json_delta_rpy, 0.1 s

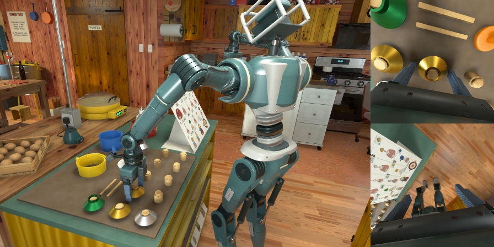R 396 -131 376, 0 0 -100, 0 -100 0, 110. L 68 641 30, 0 0 -100, 64 -77 0, 80. Base. Camera -599 882 566, 77 -53 -36, -56 -83 3

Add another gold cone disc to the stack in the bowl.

{"left": {"position": {"x": 0.0, "y": -0.4, "z": -0.1}, "rotation": {"roll": 0.0, "pitch": 0.3, "yaw": 0.0}}}
